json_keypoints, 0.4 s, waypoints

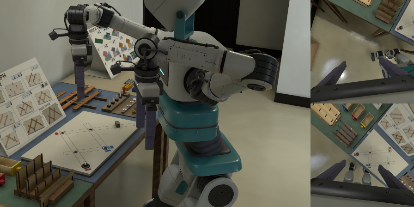R 441 -4 313, 0 0 -100, 0 -100 0, 128. L 282 403 321, 0 0 -100, 0 -100 0, 128. Base. Camera 530 1625 942, -20 -90 -39, -98 20 4
{"right": {"points": [440.7, -3.9, 433.2, 440.7, 70.1, 313.2, 440.7, -77.9, 313.2]}, "left": {"points": [282.0, 403.0, 440.8, 282.4, 329.0, 320.8, 282.1, 477.0, 320.8]}, "base": [0.0, 0.0, 0.000]}

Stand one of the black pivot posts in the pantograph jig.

{"right": {"points": [424.0, -52.3, 411.9, 427.3, 1.6, 292.0, 421.0, -106.2, 291.9]}, "base": [-0.1, 0.0, 0.000]}
